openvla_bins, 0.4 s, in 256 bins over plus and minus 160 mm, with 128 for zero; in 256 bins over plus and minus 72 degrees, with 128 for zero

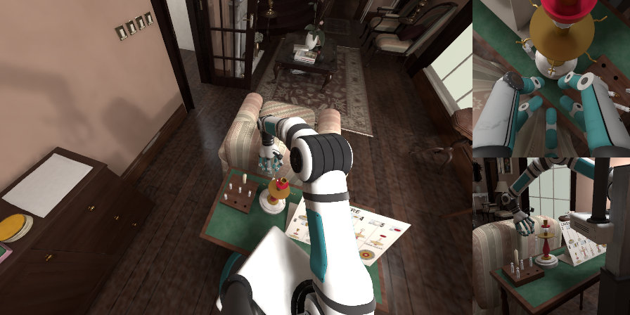R 184 57 845, 19 84 50, -83 -14 54, 39, tips 0 -30 147, 29 -10 147, 13 18 147, -18 25 146, -21 -7 147. Base. Camera 1705, 0 -56 -83

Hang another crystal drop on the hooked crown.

115 131 124 125 113 102 64 128 128 128 128 128 128 128 128 128 128 128 128 128 128 128 128 128 128
